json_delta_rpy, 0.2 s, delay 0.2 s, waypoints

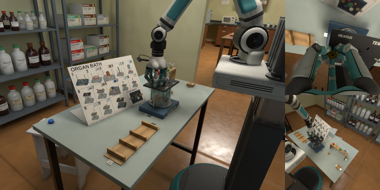R 446 127 181, 0 0 -100, -77 -64 0, 24, tips 0 -19 147, 18 -6 146, 12 17 147, -12 16 147, -18 -6 147. Base. Camera 119 1001 552, 37 -82 -43, -90 -43 5

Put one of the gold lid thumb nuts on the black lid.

{"arm": {"position": {"x": 0.3, "y": -0.7, "z": 1.1}, "rotation": {"roll": -0.1, "pitch": 0.0, "yaw": -9.5}, "grip": 0.06, "thumb": {"thumb_x": 1.0, "thumb_y": 12.1, "thumb_z": -6.1}, "index": {"index_x": -14.4, "index_y": 5.5, "index_z": -8.4}, "middle": {"middle_x": -9.0, "middle_y": -15.0, "middle_z": -10.0}, "ring": {"ring_x": 9.3, "ring_y": -13.6, "ring_z": -9.0}, "little": {"little_x": 14.1, "little_y": 6.6, "little_z": -8.6}}, "base": {"forward": -0.3, "left": -0.2, "turn_left": 0.0}}
